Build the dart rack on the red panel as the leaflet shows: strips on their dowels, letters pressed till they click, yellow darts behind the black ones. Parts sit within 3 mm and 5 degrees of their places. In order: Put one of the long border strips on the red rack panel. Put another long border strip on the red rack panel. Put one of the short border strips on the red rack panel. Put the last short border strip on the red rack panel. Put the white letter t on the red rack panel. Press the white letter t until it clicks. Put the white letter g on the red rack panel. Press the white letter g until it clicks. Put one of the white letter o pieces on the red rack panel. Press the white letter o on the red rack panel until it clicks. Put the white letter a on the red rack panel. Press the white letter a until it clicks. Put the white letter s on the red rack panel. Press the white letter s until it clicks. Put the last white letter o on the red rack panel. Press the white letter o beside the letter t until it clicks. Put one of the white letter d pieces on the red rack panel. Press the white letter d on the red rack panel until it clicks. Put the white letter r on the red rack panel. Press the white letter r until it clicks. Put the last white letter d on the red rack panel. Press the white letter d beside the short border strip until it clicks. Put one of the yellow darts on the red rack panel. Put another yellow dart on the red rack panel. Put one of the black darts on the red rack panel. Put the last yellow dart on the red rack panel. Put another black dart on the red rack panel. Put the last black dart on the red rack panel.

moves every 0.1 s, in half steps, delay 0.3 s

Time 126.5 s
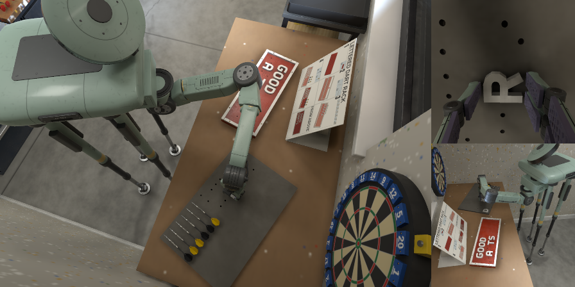C568 R509763302500600500579500439055e523692391

hold
R500500500500500500480
hold
hold
hold
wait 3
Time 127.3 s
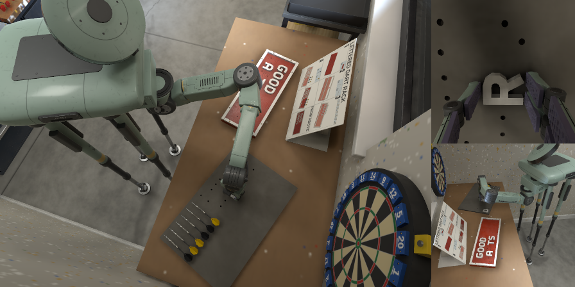C568 R509764302500600500579500439055e524693391

hold
hold
hold
hold
hold
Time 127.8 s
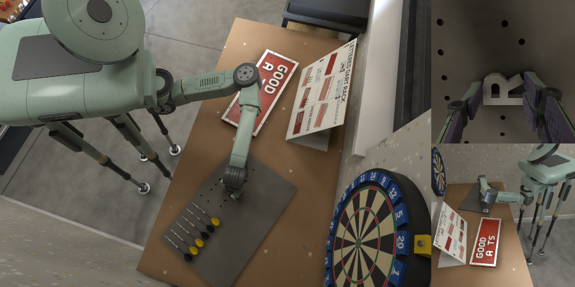C568 R509764302500600500579500439049e524693391

R500480500
R502456504500502500500
R510436518500504500500
R519428535500510500500e491480541
R539440568501528502500e493496575
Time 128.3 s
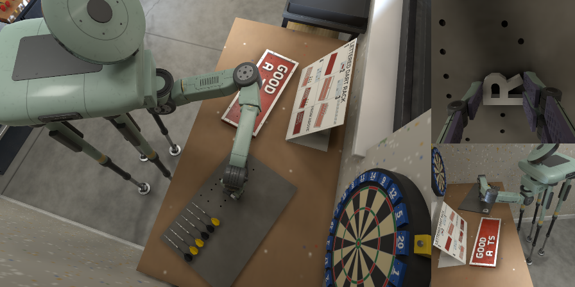C568 R509761302500600500579500438049e523692391

R554460596501544502500e492512598
R564480611501556502500e488526609
R568490613502564499500e484534604
R564498606502566499500e482538592
R560500599502564499500e479536582
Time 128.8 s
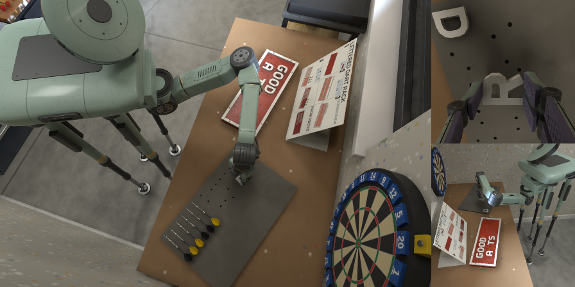C568 R517747316500600499566499425049e521689406

R560502597502566499500e476536577
R556502595502568499500e474534569
R550502593502566499500e464506563
R545500592502566499500e460498560
R542498594502566499500e456492558
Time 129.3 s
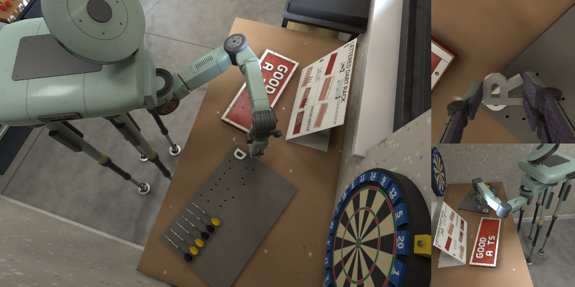C568 R535746346500600499506499400049e515699431

R537500594500566500500e454494557
R531500595500566500500e455500552
R527500597500568500500e451494549
R521500598502568499500e451498547
R516500601502568499500e449506548
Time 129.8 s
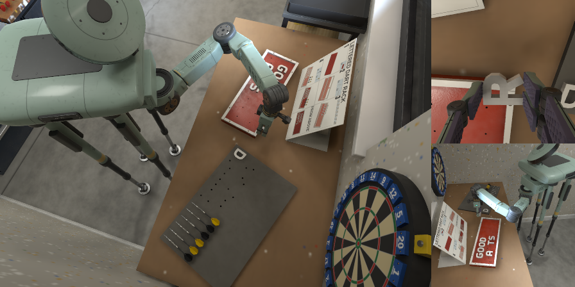C568 R545746368500600499454500411049e505700448

R510502599500566500500e446498543
R509500604501566502500e443498542
R505500606502566499500e446506538
R503500610502566499500e439496538
R501502615502566499500e441500534
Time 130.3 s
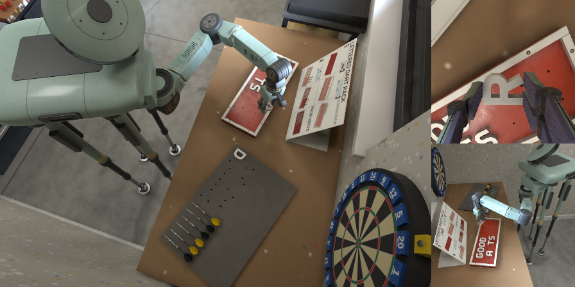C568 R551746397500600499409500459049e491700461

R501502620500566500500e444506530
R503510623501566502500e445498525
R505516627503562501500e450498520
R506526613502552499500
R507538589500540500500
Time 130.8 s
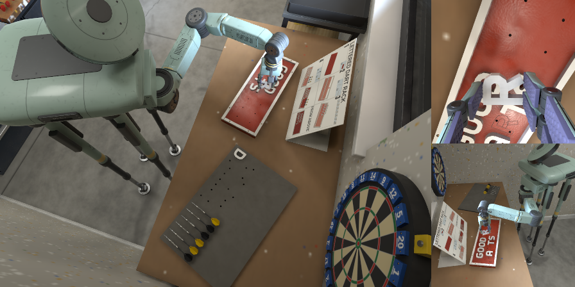C568 R551746427500600499402500518049e475701471

R509544563502524499500
R509540538
R505524518502502499500
R502508504
hold
